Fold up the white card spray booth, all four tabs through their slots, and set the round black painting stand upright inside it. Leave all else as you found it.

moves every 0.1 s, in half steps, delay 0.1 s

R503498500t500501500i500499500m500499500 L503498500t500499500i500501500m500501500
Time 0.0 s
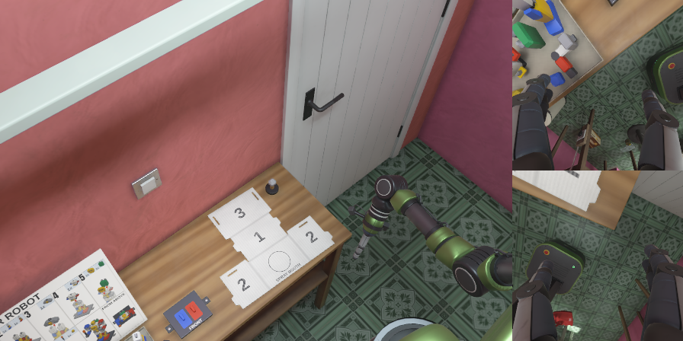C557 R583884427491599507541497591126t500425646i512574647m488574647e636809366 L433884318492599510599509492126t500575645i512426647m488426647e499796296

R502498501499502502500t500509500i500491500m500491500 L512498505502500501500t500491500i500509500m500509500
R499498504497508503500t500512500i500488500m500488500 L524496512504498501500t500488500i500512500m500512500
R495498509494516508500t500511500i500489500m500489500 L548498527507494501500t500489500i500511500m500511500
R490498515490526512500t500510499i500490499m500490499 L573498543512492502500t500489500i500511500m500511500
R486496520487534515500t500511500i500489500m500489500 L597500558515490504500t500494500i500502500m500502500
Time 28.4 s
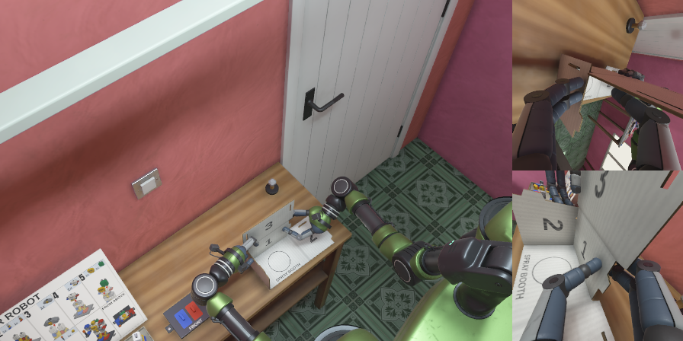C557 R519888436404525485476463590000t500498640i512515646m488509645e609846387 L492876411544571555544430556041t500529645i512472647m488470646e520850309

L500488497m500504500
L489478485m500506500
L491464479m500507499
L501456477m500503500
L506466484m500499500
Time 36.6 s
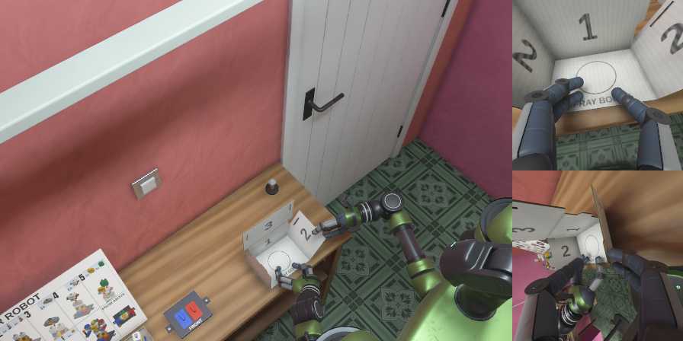C557 R547880429429569490565571529037t500471645i512524646m488528647e625853357 L521903407454554570588517545040t500529645i512472647m488472646e537851276

R463484482483482480500
R472490484486488486500
R474492484493494489500m500499500
R473494482
R473494482m500498500
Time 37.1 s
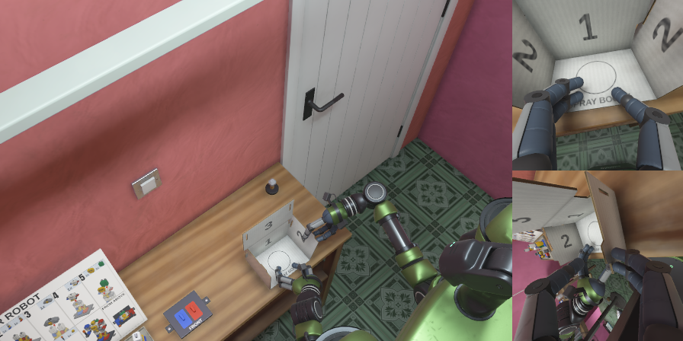C557 R539877424441577476571564529040t500471645i512528646m488529647e621852365 L521903407454554570588517545040t500529646i512472647m488472646e537851276

R476494482
R477496484
R479498485
R483498489m500497499
R493496496
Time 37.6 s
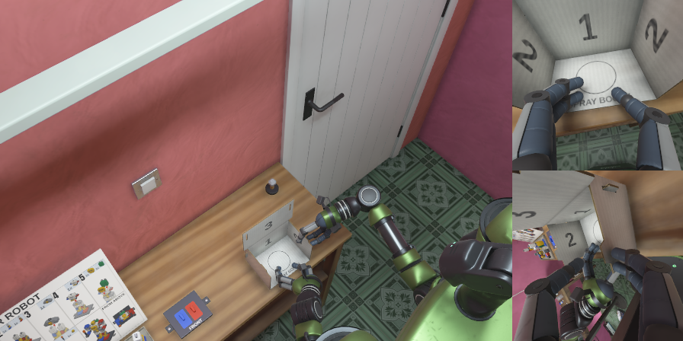C557 R535876421441577476571564529041t500471645i512528646m488531647e621852364 L521903407454554570588517545040t500529646i512472647m488472646e537851276

R506494505500500500500m500493499
R511482515501500496500 Lt500518502
R509464523504500493500m500491499
R502454528503502490500m500496500
R497458526502500491500m500501500 L501522498
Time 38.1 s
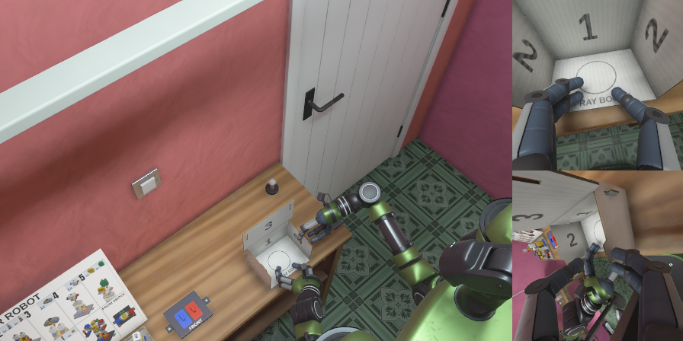C557 R536872423443579477573562530038t500471645i512528646m488525646e621852366 L521903407454554570588517545040t500529646i512472647m488472646e537851276

R495470519502500494500m500503501
hold
hold
Lt500518501
hold
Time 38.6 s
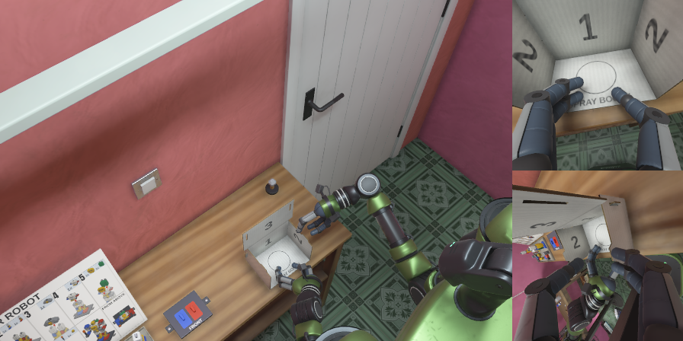C557 R535867426446581478575559531039t500471645i512528646m488527647e619852370 L521903407454554570588517545041t500529645i512472647m488472646e537851276

hold
hold
hold
R500502503
Lt500517502
hold
R500502503
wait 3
R499482507501498496500t500492500i500508500m500508500
R494460513502494491500
R484430528505490488500
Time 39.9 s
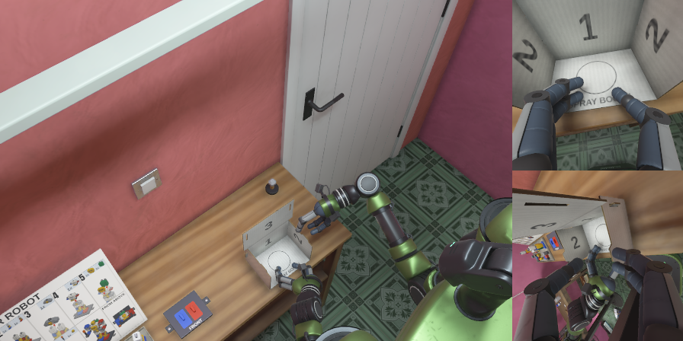C557 R535866426447582478575558531045t500468645i512531646m488530647e618852370 L521903407454554570588517545040t500529645i512472647m488472646e537851276

R473410545506486487500
R459406565505488488500
R447416578502492491500
R442454582
R445494574
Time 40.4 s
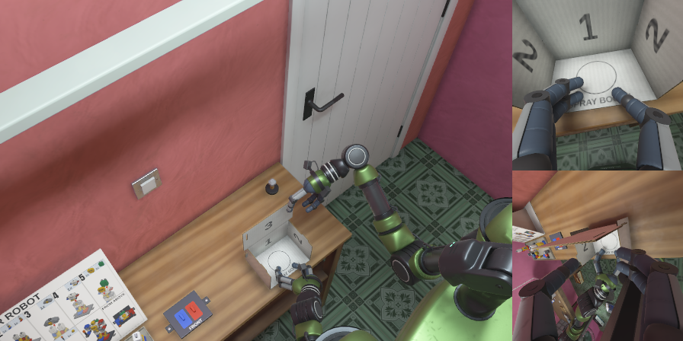C557 R527849438455586477577551539054t500464645i512535646m488535647e607846388 L521903407454554570588517545040t500529645i512472647m488472646e537851276

R466540547
R490566515
R516562474 Lt500516502
R534540445
R546526429
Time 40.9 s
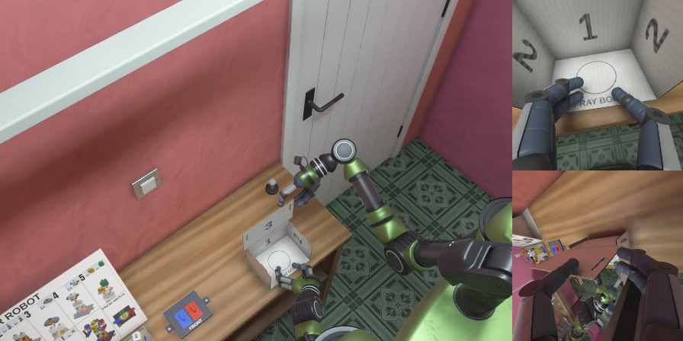C557 R523857443456586476577550539054t500464645i512535646m488535647e603843394 L521903407454554570588517545040t500529645i512472647m488472646e537851276

R552524426
R552534429
R550546435t500499501
R545558441
R540566450
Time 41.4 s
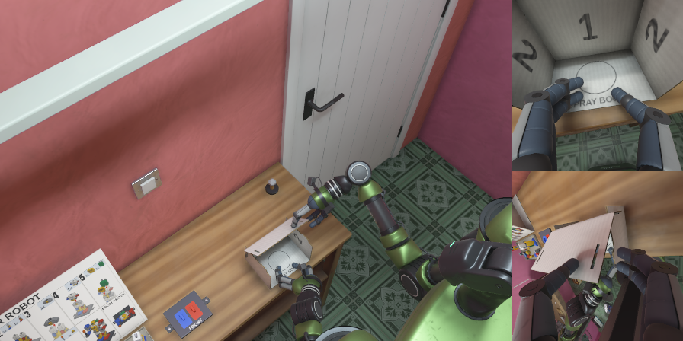C557 R534865427455586477577550539055t500463646i512535646m488535647e615850375 L521903407454554570588517545040t500529645i512472647m488472646e537851276

R531566460
R522560474
R513548485t500501500
R508538491
R505532494 Lt500516503
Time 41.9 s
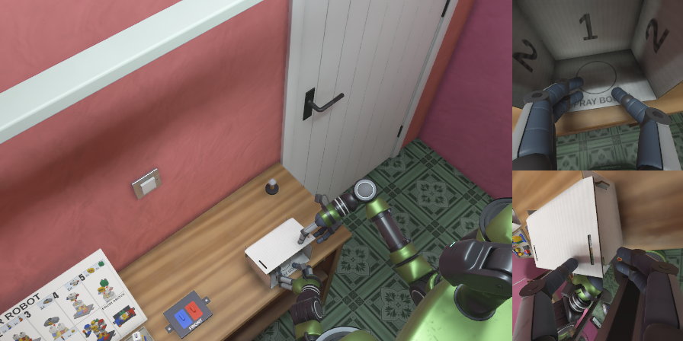C557 R539876421455586477577551539056t500462646i512535646m488535647e619852368 L521903407454554570588517545040t500529645i512472647m488472646e537851276

R505530497
R504528498t500502499
R503528500
R502524501 Lt500517502
Rt500502500
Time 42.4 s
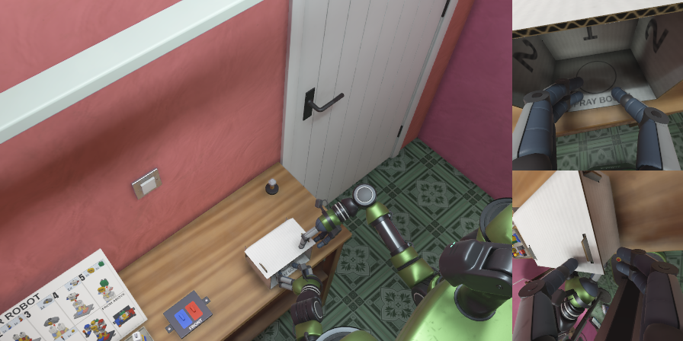C557 R539882420455586477577551539056t500462645i512535646m488535647e620852366 L521903407454554570588517545040t500529646i512472647m488472646e537851276

R502490501501500498500t500503500 Lt500517501
R503466503
R511450512t500504500
R519448518t500501500
R520466517t500499500
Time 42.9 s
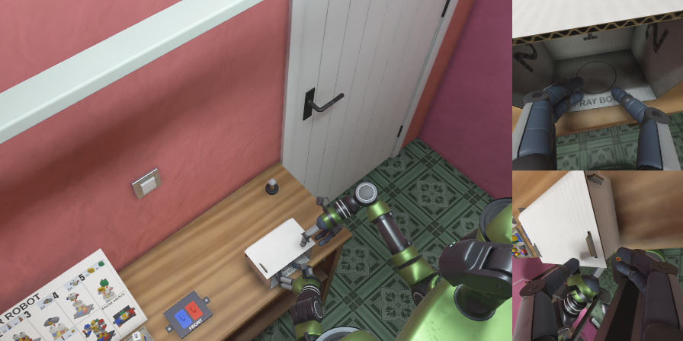C557 R540877421456587477577550539053t500465645i512535646m488535647e620852366 L521903407454554570588517545040t500529646i512472647m488472646e537851276

hold
hold
R500498503
hold
Lt500516501
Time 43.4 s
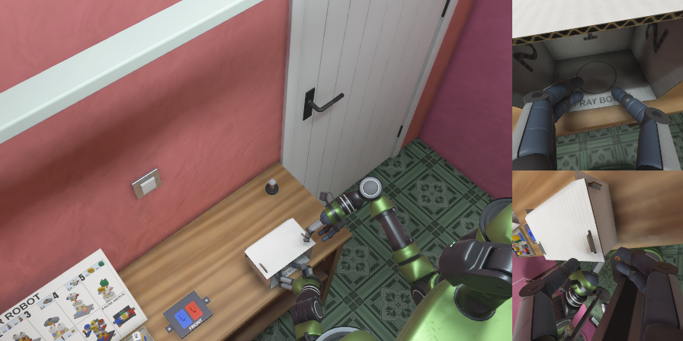C557 R542874422456587477577550539054t500464645i512535646m488535647e620852367 L521903407454554570588517545040t500529646i512472647m488472646e537851276

R502502510502500501500t500505500i500495500m500495500 L501520498
R505502522507498504500 L501516498
R510502545516498506500m500495500 L501508498
R516502568528496508500t500504500i500495500m500496500 L501496498
R519504586536496510500t500506499m500495499 L507484485493502502500
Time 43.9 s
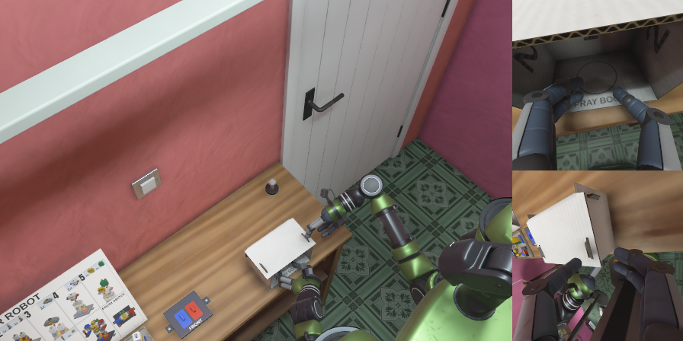C557 R543874427454587482576549543045t500468645i512531646m488531647e620852369 L521903407454555570588517545045t500533646i512472647m488472646e537851276

R517506595542496512500t500502500m500498500 L515472463493506499500t500508501
R510508594544496513500t500506499i500495499m500494499 L516460435491510498500t500502500
R503510589544496513500t500499501i500499500m500500501 L508456410488514495500t500490499
R496512583544494513500m500501500 L487458398487516494500t500487499
R485516577545494512500i500502501 L461458397488514493500t500488499
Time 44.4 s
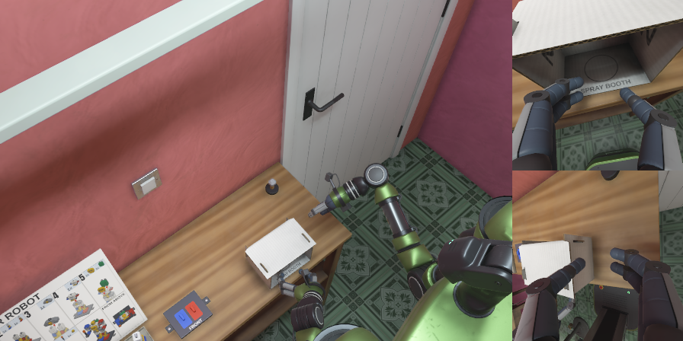C557 R545876449446584508569539560037t500472645i512527646m488527647e618851376 L523896394460561568591518537048t500536646i512472647m488472646e539848264

R476518572545496512500 L437458408490512494500t500493499
R467520567545496512500i500501500 L421458420490506494500
R461524559544496513500 L410458433488502495500
R456530555545496515500 L404460443488500495500t500499500
R453536552545496515500 L412466455490498497500
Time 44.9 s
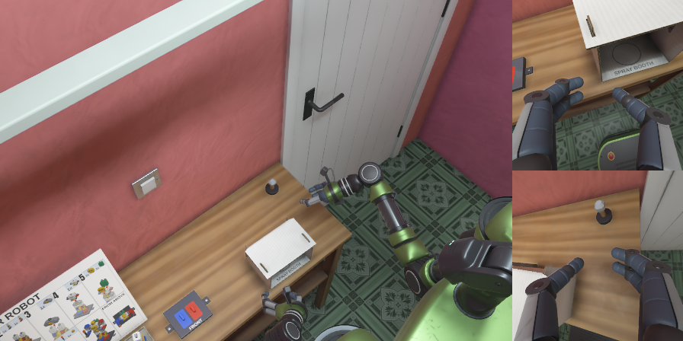C557 R538881464438572531564524573040t500471646i512528647m488528646e616850379 L507887377467568565594517530041t500530645i512472647m488472646e555845262

R452542551545496515500 L429476469
R450546550544496513500 L454486483496498499500
R449550546542494512500 L476494491
R453544537536496510500
R465534526528498508500
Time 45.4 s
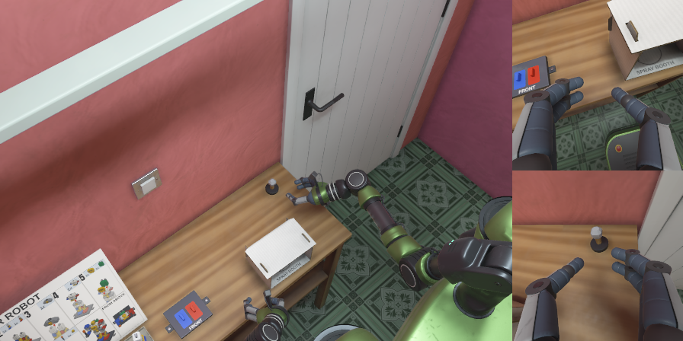C557 R528889474431555547560507580040t500471646i512528646m488528646e613848383 L497884373467571563594516530040t500529645i512472647m488472646e558847269

R477520515519498505500
hold
hold
R501500498
hold
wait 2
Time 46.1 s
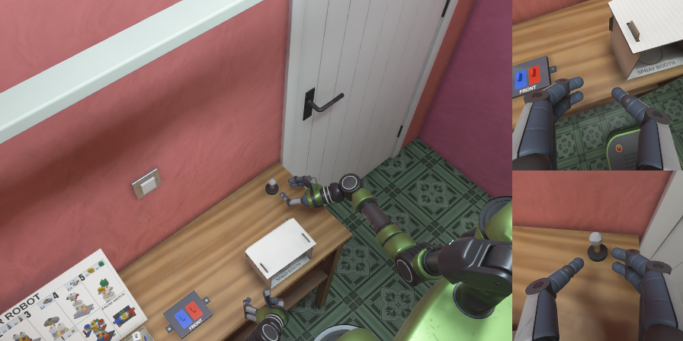C557 R524893477429547552559500581040t500471646i512528646m488528646e611847387 L497884373467571562594517531040t500529645i512472647m488472646e557847269

hold
R501496496
hold
hold
R500498497
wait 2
R495502503502500501500
R488508508502500504500
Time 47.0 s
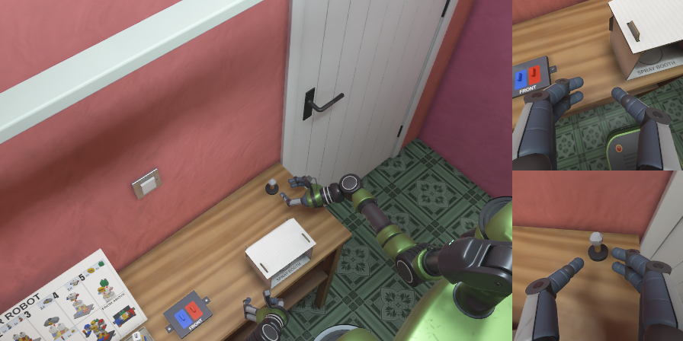C557 R524893477429547552559500581040t500471646i512528646m488528646e611847386 L497884373467571562594517531040t500529645i512472647m488472646e557847269

R475516518506500508500
R464524524509500511500
R456528528510500513500
R456528528510500513500e460470560
R465522523508500512500e465472554
